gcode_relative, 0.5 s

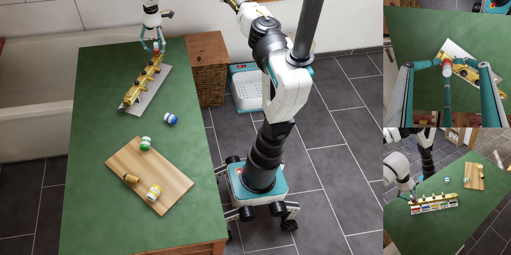R 450 -435 980, 0 -1 -100, 44 90 -1, 33, tips 0 -23 199, 20 12 199, -20 12 200. Base. Camera 446 681 1891, -8 -58 -81, -99 15 -1

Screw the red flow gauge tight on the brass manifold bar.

G91 G1 X0.1 Y-0.7 Z-0.2 A0.4 B0.5 C58.9 S35.4
M100 (thumb) 0.0 -1.0 0.1
